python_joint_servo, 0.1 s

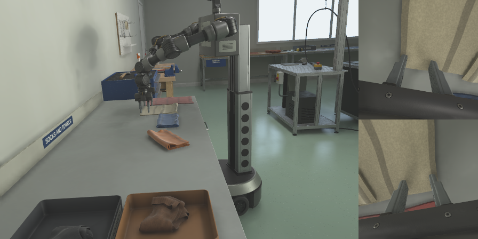R joints 78 -2 -124 58 -56 6 79, 566 -71 848, 0 0 -100, 97 -24 0, 40. L joints 76 -1 -121 41 -58 13 36, 615 122 847, 0 0 -100, -97 24 0, 40. Torso joints 869. Base. Camera 809 2064 1321, -21 -94 -27, -97 23 -5
right.servo_j([1.366, -0.033, -2.159, 1.008, -0.969, 0.112, 1.381])
right.gripper.move(0.040)
left.servo_j([1.318, -0.026, -2.120, 0.710, -1.016, 0.219, 0.631])
left.gripper.move(0.040)
torso.move(0.869)
base.move(0.000, 0.000, 0.000)

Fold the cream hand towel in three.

right.servo_j([1.346, -0.046, -2.174, 0.953, -0.956, 0.131, 1.353])
left.servo_j([1.300, -0.043, -2.131, 0.674, -1.007, 0.228, 0.623])
